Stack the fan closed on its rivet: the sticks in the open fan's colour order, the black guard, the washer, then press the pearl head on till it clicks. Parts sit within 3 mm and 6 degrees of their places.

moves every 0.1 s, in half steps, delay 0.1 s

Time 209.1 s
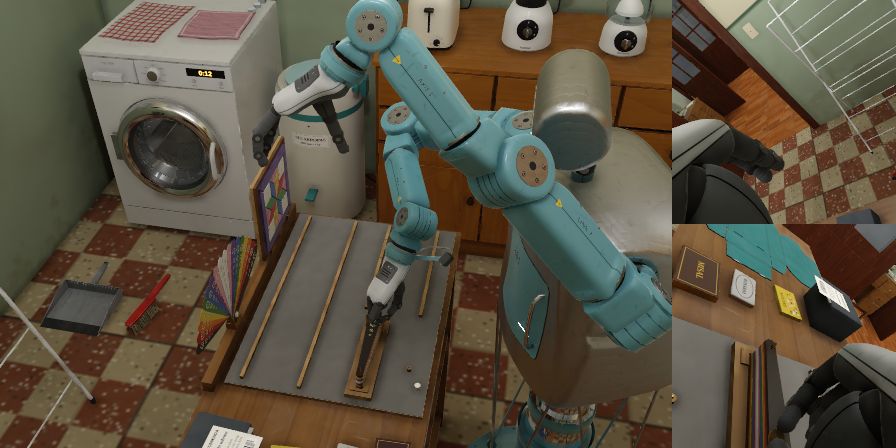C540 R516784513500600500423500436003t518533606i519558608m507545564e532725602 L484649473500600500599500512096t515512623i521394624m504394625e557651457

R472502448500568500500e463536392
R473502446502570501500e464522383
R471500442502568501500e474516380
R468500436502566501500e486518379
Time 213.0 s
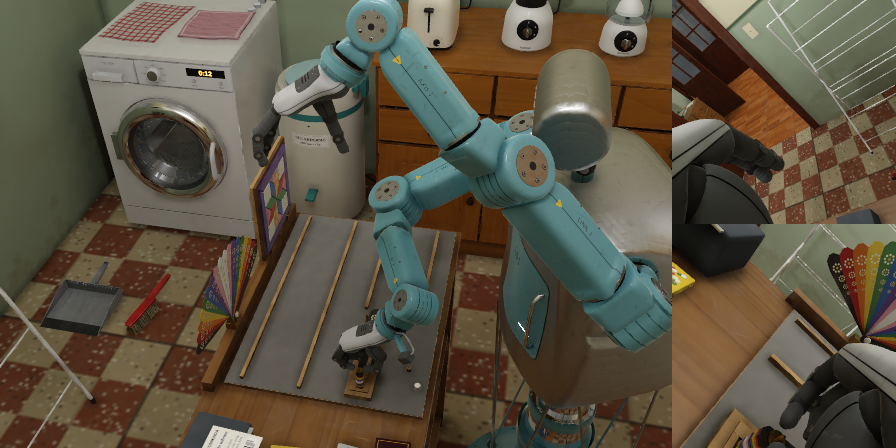C540 R502793488500600500403500525007t518531607i518562608m507544569e524739555 L484649473500600500599500512096t515512623i521394624m504394625e557651457

R506472499
R526466498502486501500m500500502
R554476497501462503500e491484521
R572490497498442506500e491484535
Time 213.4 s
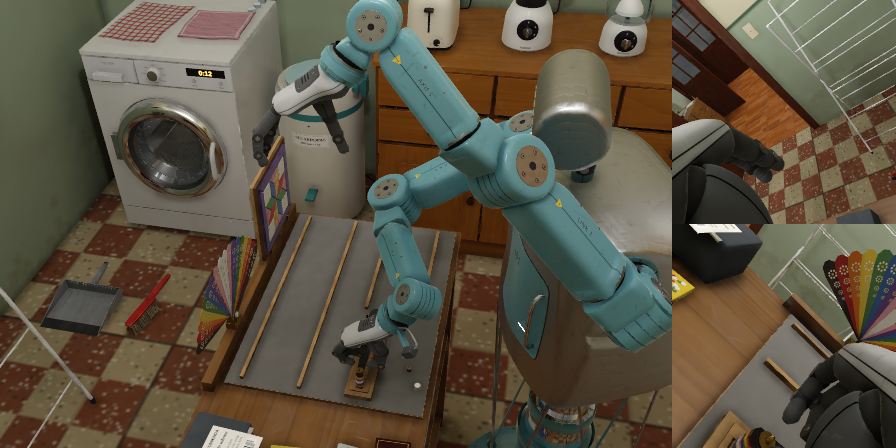C540 R504789487500600500402500521013t518527606i518567607m507543573e523738555 L484649473500600500599500512096t515512623i521394624m504394625e557651457

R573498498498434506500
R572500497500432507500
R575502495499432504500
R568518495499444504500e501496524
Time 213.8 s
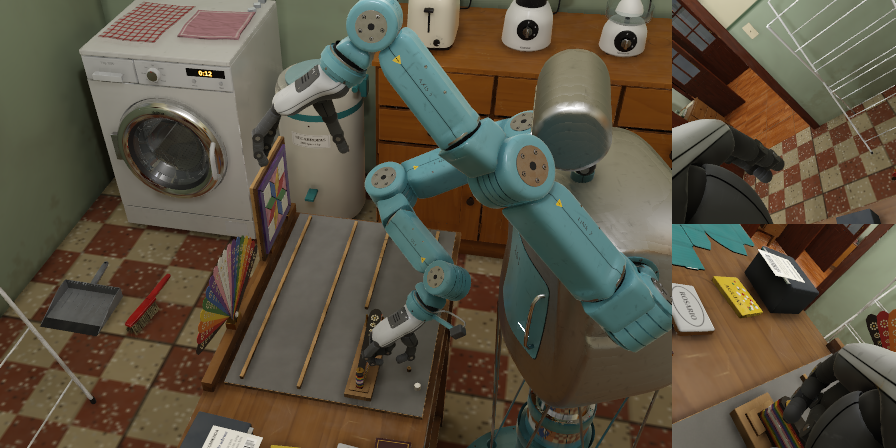C540 R519787487495600498403494476013t518527607i518567607m507543574e522735563 L484649473500600500599500512096t515512623i521394624m504394625e557651457

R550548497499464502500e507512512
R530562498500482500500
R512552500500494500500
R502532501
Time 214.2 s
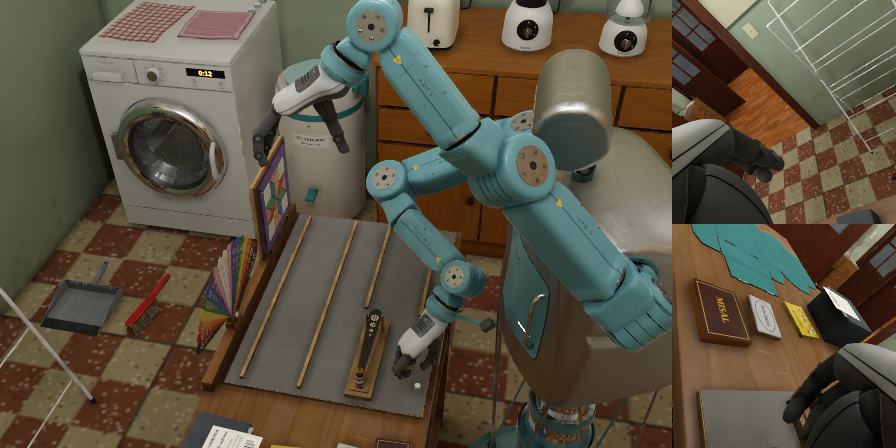C540 R530795486493600496414492449013t518527607i518567607m507543574e523737566 L484649473500600500599500512096t515512623i521394624m504394625e557651457

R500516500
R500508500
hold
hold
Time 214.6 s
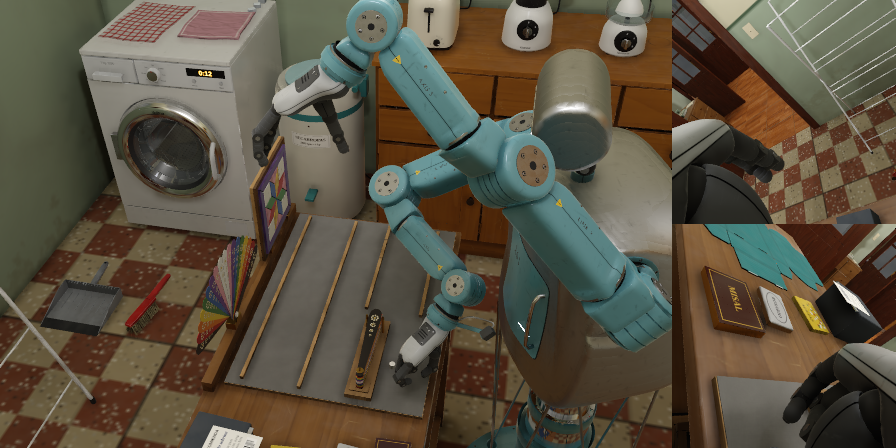C540 R530800486493600496414492449013t518527607i518567607m507543574e525740566 L484649473500600500599500512096t515512623i521394624m504394625e557651457

hold
R500482500
R500462500
R499442502500496500500e483464501
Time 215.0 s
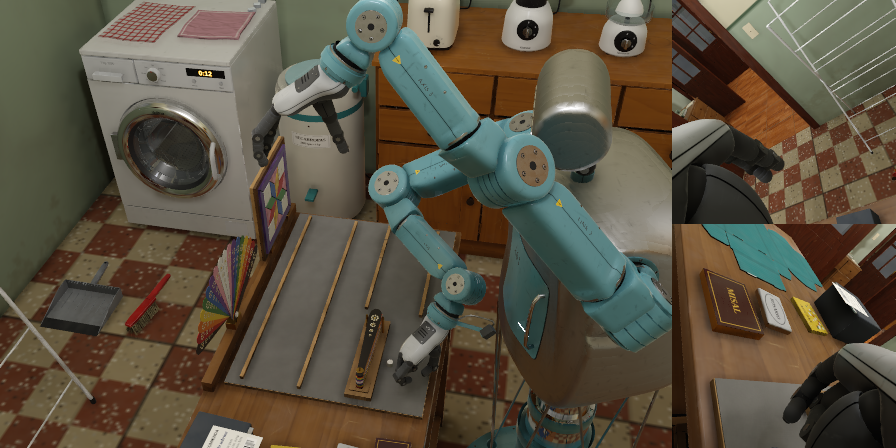C540 R530798486493600496414492449013t518527607i518567607m507543574e524740566 L484649473500600500599500512096t515512623i521394624m504394625e557651457

R498432506501490498500
R497442527505476496500
R496462553506460494500
R495480569506454494500
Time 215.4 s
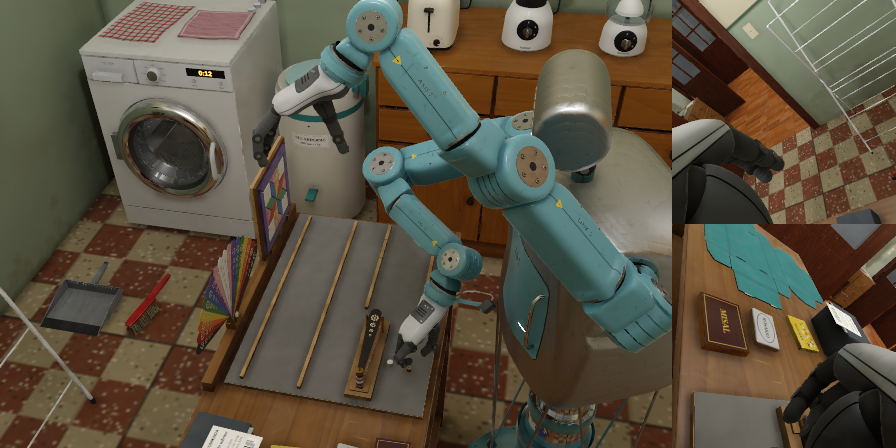C540 R530786490495600498421495438013t518527607i518567607m507543574e521731570 L484649473500600500599500512096t515512623i521394624m504394625e557651457

R496492572504454493500e517440605
R498498558503466495500
R497500541502480497500
R500500522502490497500
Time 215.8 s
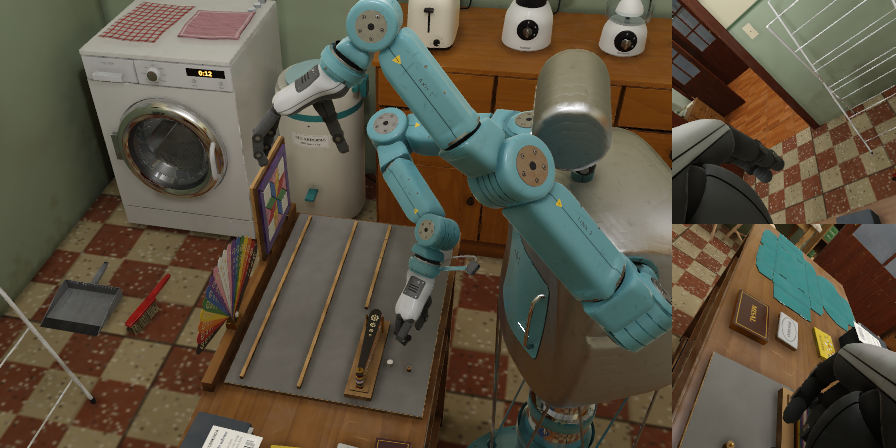C540 R529784503499600499442499419013t518527607i518567607m507543574e524719591 L484649473500600500599500512096t515512623i521394624m504394625e557651457

R499500509
hold
hold
R500500500
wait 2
R484506495497490501500
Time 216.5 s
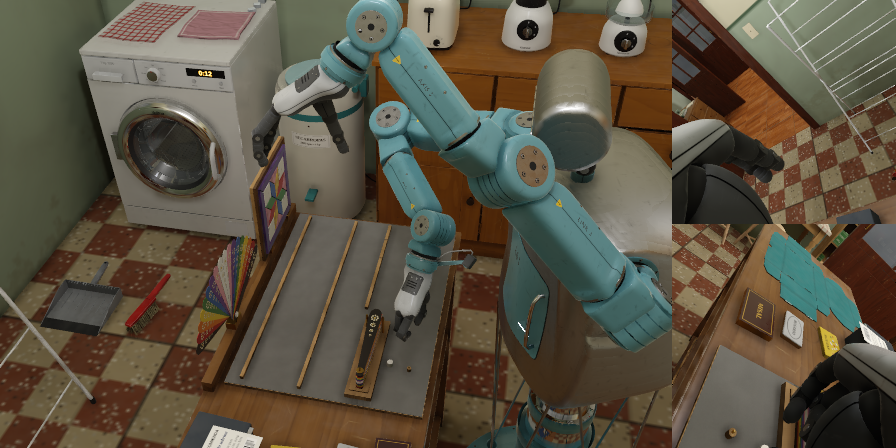C540 R529784505500600500444500417013t518527607i518567607m507543574e525717595 L484649473500600500599500512096t515512623i521394624m504394625e557651457

R467512488496478502500
R451520484493460503500
R446530481489450505500e490464489
R458546487491462503500e490488482
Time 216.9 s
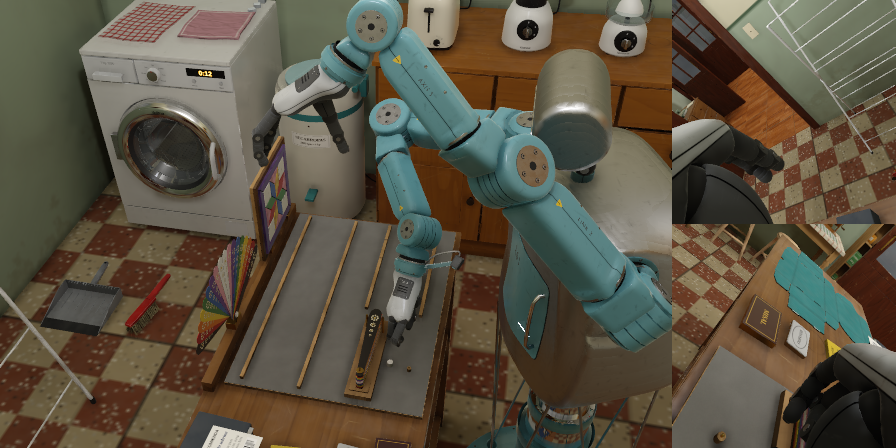C540 R524786503499600498458498409013t518527607i518567607m507543574e525715595 L484649473500600500599500512096t515512623i521394624m504394625e557651457

R478560493494480501500e495520482
R494556498e500534488
R497540501499498502500e502528494 Le502500501
R500520500
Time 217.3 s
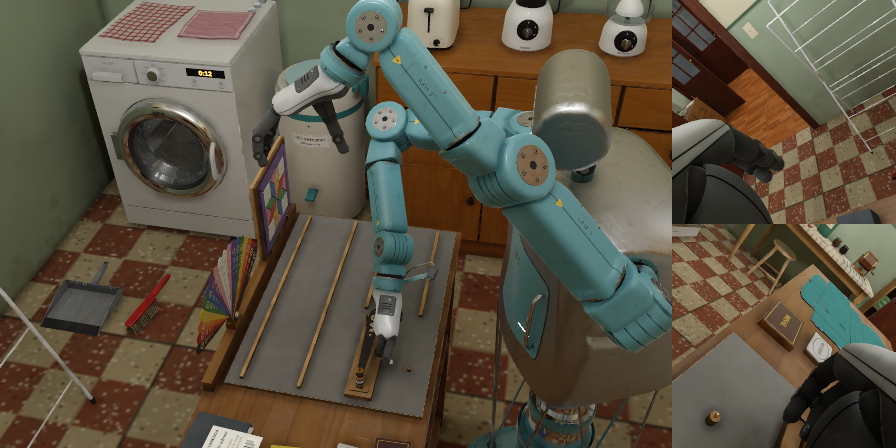C540 R518797501499600493476493403013t518527607i518567607m507543574e524716591 L484649473500600500599500512096t515512623i521394624m504394625e557651458

R501508498
hold
R500502500
hold
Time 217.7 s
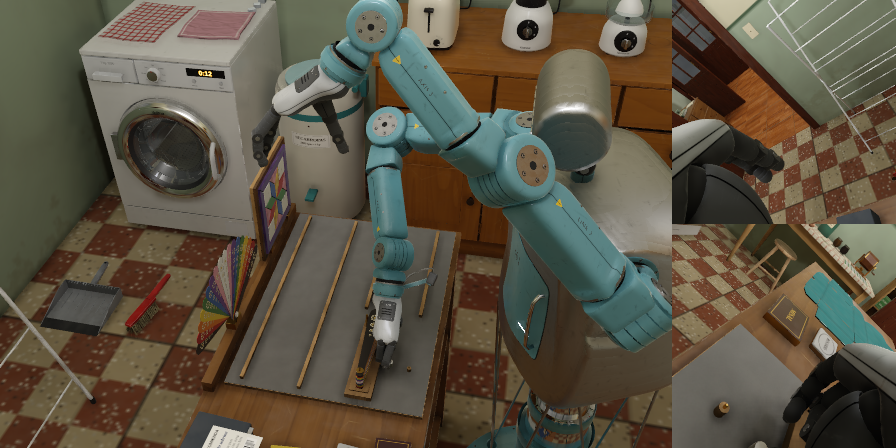C540 R517800501498600493476492403013t518527607i518567607m507543574e524718591 L484649473500600500599500512096t515512623i521394624m504394625e557651457

R500500500
hold
R500504500
R502514501
R502522501
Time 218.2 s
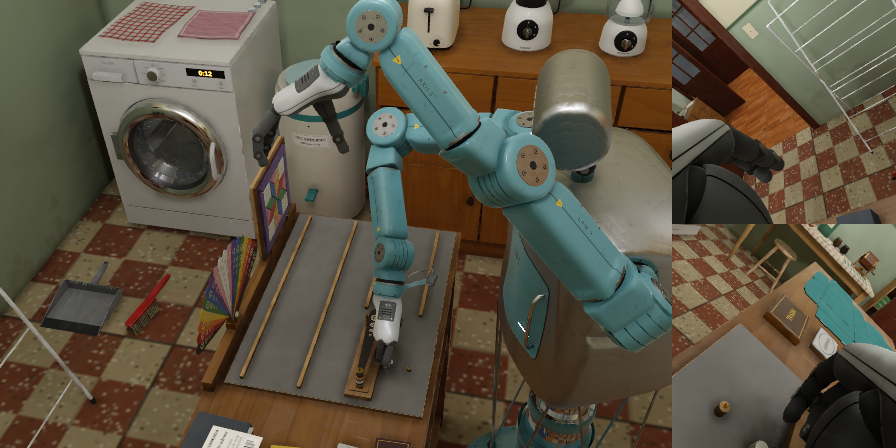C540 R517800501498600493476492403013t518527607i518567607m507543574e524719591 L484649473500600500599500512096t515512623i521394624m504394625e557651457

R500526500
R500524500
R500518500
R500512500t500505500i500495500
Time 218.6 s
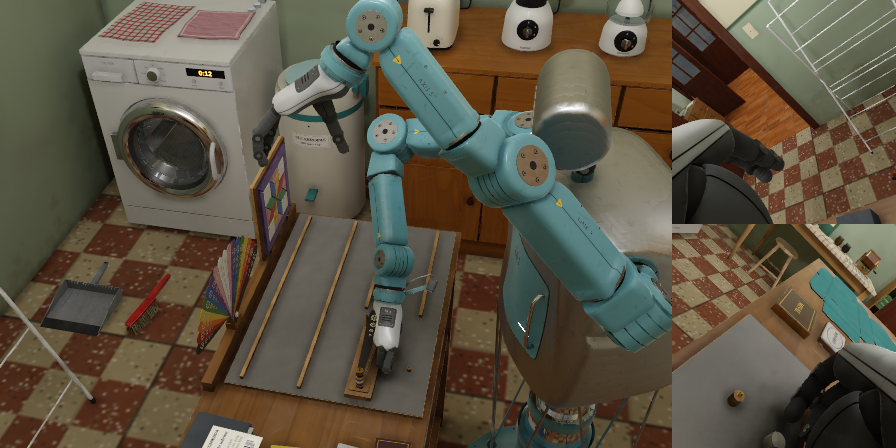C540 R518805501498600493476492403013t518527607i518567607m507543574e525723590 L484649473500600500599500512096t515512623i521394624m504394625e557651457

hold
Ri500495500
Rt500502500i501495500
Ri501495500
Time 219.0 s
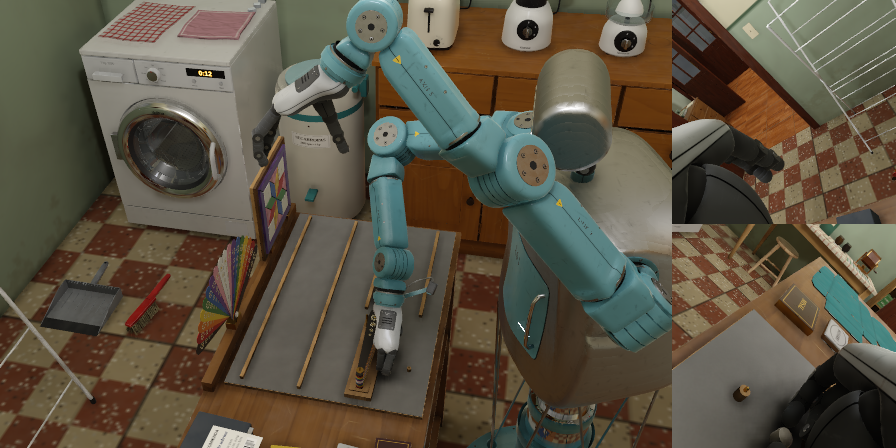C540 R518807501498600493476492403006t518531607i518562608m507543574e525724590 L484649473500600500599500512096t515512623i521394624m504394625e557651457

Rt500502500i501495500
Rt500501500i499500500
Rt500501499i500499499m500500499
Rt500502498i500497498m500500497
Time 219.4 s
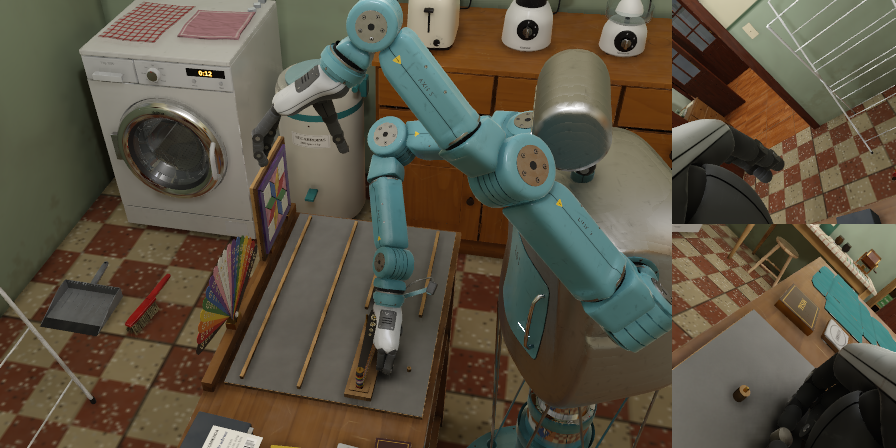C540 R518807501498600493476492403003t518533607i518558608m507543574e525724590 L484649473500600500599500512096t515512623i521394624m504394625e557651457

hold
R500498500t501503499i501496499m500500497
R500494500m500500497
R500484500t500503499m500500497
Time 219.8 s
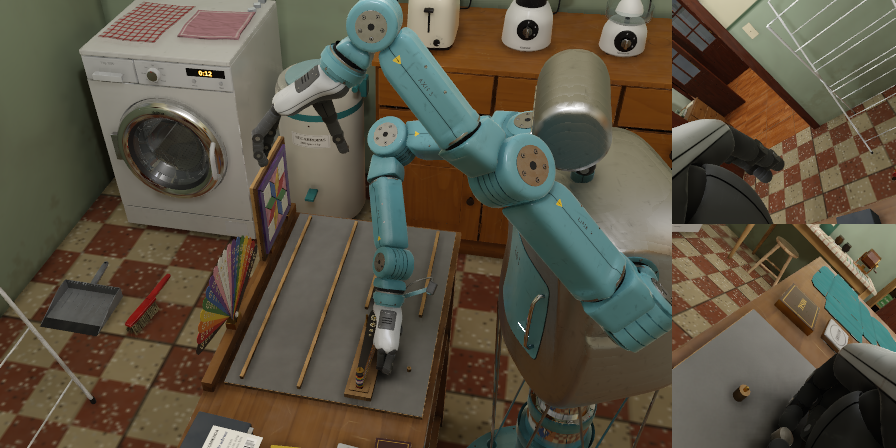C540 R518807501498600493476492403002t518533606i518558607m507543571e525724590 L484649473500600500599500512096t515512623i521394624m504394625e557651457

R500468500m500500497
R500452500500508500500m500500497
R500440500500520500500
R500440500502536501500m500501498
